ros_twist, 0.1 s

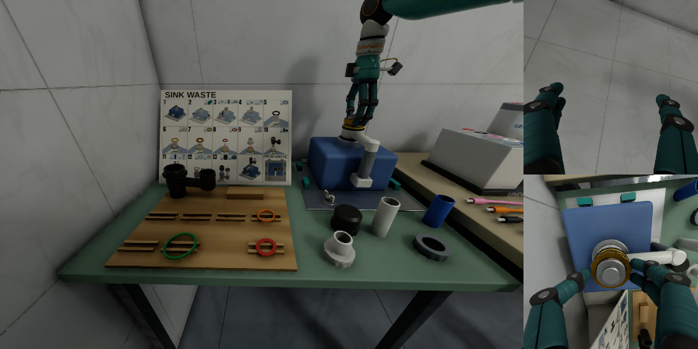R 524 -515 186, -2 -2 -100, -86 51 1, 54, tips 0 -36 145, 12 35 147, -12 35 147. L 357 34 901, 91 40 -10, 0 -23 -97, 126, tips 0 75 145, 12 -74 147, -12 -74 147. Base. Head -27 29. Camera 186 -42 281, 78 -40 -48, -46 -89 0

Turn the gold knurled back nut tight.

right_twist: {linear: {x: 0.000, y: 0.000, z: 0.000}, angular: {x: 0.00, y: 0.00, z: 0.00}}
right_gripper: {position: 0.036}
right_thumb: {thumb_x: 0.000, thumb_y: 0.102, thumb_z: -0.019}
right_index: {index_x: 0.000, index_y: -0.060, index_z: -0.013}
right_middle: {middle_x: 0.000, middle_y: -0.039, middle_z: -0.014}
left_twist: {linear: {x: 0.000, y: 0.000, z: 0.000}, angular: {x: 0.00, y: 0.00, z: 0.00}}
left_gripper: {position: 0.126}
left_thumb: {thumb_x: 0.000, thumb_y: 0.000, thumb_z: 0.000}
left_index: {index_x: 0.000, index_y: 0.000, index_z: 0.000}
left_middle: {middle_x: 0.000, middle_y: 0.000, middle_z: 0.000}
cmd_vel: {linear: {x: 0.000, y: 0.000}, angular: {z: 0.00}}
head: {pan: 0.00, tilt: 0.00}
